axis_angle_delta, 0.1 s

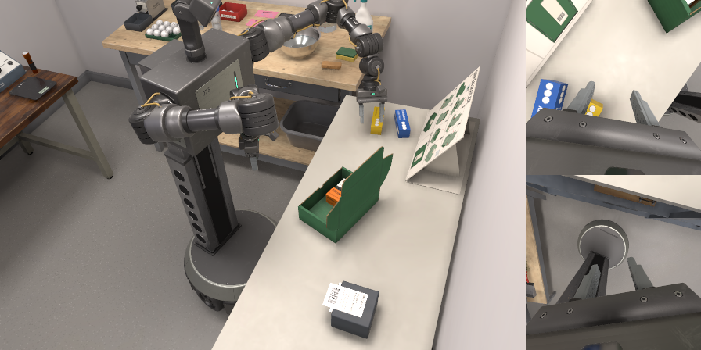R 247 -8 142, 0 0 -100, 62 -79 0, 50. L 480 438 118, 26 -34 -91, -80 -60 0, 64. Base. Camera 1085 -848 1292, -48 50 -72, 79 61 -11

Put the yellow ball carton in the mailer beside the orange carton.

right position: 0.0 0.0 0.0
left position: -1.3 5.6 0.1; rotation: 0.00 0.00 -1.00 7.0
base: 0.0 0.0 0.0
